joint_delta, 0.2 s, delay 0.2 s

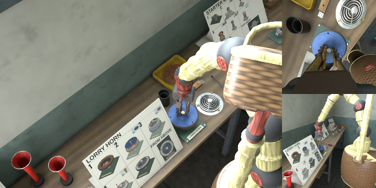R joints -12 19 22 110 0 29 49, 514 105 105, 0 0 -100, -60 -80 0, 17. Torso joints 258. Base. Camera -312 505 1552, 56 -14 -82, -34 -94 -7

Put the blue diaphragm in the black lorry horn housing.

R500501502501500496500483 B500500500
